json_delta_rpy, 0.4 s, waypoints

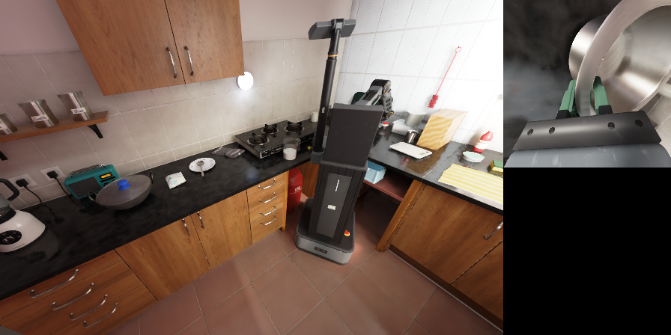R 521 -167 929, 2 45 -89, 4 89 45, 22. Base. Camera -1222 59 1583, 73 40 -55, 44 -90 -7

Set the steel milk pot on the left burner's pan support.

{"arm": {"position": {"x": 43.3, "y": 51.8, "z": 142.7}, "rotation": {"roll": 0.7, "pitch": 0.1, "yaw": -9.3}, "grip": 0.00}}
